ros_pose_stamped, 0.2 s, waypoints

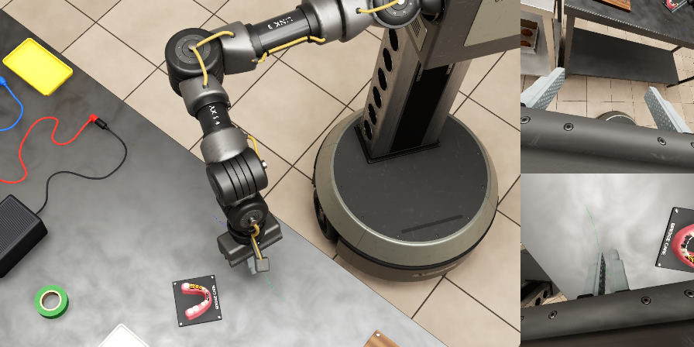R 405 -604 51, 21 7 -98, 28 -96 -1, 8. L 506 74 216, 19 -76 -62, -90 -39 20, 110. Camera 934 -780 1578, -42 14 -90, 27 96 2
right_pose: {position: {x: 0.4054, y: -0.6044, z: 0.0514}, orientation: {x: -0.984, y: -0.139, z: -0.109, w: 0.022}}
right_gripper: {position: 0.0080}
left_pose: {position: {x: 0.5057, y: 0.0739, z: 0.2156}, orientation: {x: 0.775, y: -0.460, z: 0.306, w: 0.309}}
left_gripper: {position: 0.1100}

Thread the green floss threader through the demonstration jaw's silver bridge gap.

right_pose: {position: {x: 0.4088, y: -0.5994, z: 0.0463}, orientation: {x: -0.988, y: -0.135, z: -0.079, w: 0.014}}
right_gripper: {position: 0.0090}
left_pose: {position: {x: 0.5046, y: 0.0739, z: 0.2161}, orientation: {x: 0.774, y: -0.460, z: 0.306, w: 0.309}}
